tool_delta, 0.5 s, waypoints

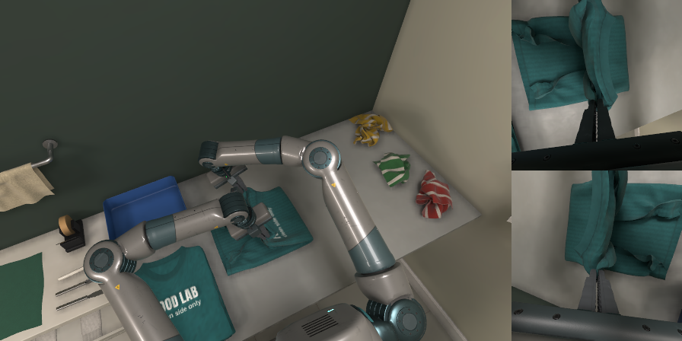R -84 961 653, 31 94 14, -85 34 -39, 4. L -4 956 459, 31 94 14, 85 -34 40, 4. Base. Camera 1119, -3 79 61, 100 4 0

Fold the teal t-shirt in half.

R499555526522500500496 L499438527478499500496 B500500500
